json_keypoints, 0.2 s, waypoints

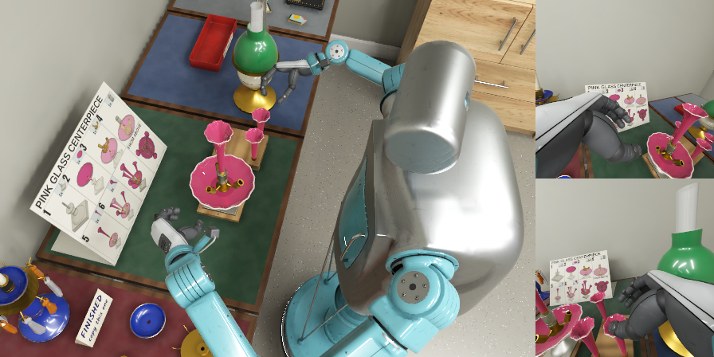R 344 -436 211, 40 70 -59, 89 -44 7, 36, tips 15 21 125, 24 72 126, 6 73 125. L 496 61 347, -23 -73 -65, -96 29 0, 40, tips 15 -19 125, 24 -74 126, 6 -75 125. Base. Camera 308 537 1308, 2 -53 -85, -100 -9 4
{"right": {"points": [296.6, -520.4, 281.2, 319.0, -423.5, 208.5, 369.2, -448.2, 212.6], "thumb": [15.4, 21.3, 124.5], "index": [23.7, 72.2, 125.5], "middle": [5.8, 72.6, 125.0]}, "left": {"points": [522.7, 147.9, 424.2, 466.8, 69.4, 346.6, 524.5, 51.7, 346.4], "thumb": [15.0, -19.0, 124.6], "index": [23.6, -74.3, 125.5], "middle": [6.1, -74.6, 125.0]}, "base": [0.0, 0.0, 0.000]}

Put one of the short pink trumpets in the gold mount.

{"right": {"points": [312.3, -529.7, 204.0, 329.1, -433.0, 129.2, 380.8, -456.7, 131.9], "thumb": [15.6, 21.4, 124.5], "index": [23.7, 72.1, 125.0], "middle": [5.8, 72.5, 125.0]}, "left": {"points": [523.4, 148.0, 424.6, 467.6, 69.5, 347.0, 525.2, 51.9, 346.8], "thumb": [14.9, -19.4, 124.8], "index": [23.6, -74.5, 125.5], "middle": [6.1, -75.0, 125.1]}, "base": [0.3, -0.4, 0.000]}
